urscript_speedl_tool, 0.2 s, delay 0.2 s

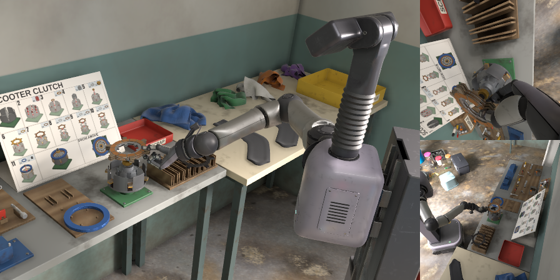R -126 752 1322, -97 -15 21, -15 99 3, 1, tips 12 32 104, 13 53 105, 5 38 53, -9 36 47. Base. Camera 919, 5 47 88, 100 -10 0

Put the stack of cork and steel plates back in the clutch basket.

speedl(in_tool([0.002, 0.112, -0.015, -0.10, 0.00, -0.02]), a=5)
rq_move(255)
set_thumb([0.000, 0.000, 0.000])
set_index([0.000, 0.000, 0.000])
set_middle([0.000, 0.000, 0.000])
set_ring([0.000, 0.000, 0.000])
set_base([0.000, 0.000, 0.00])
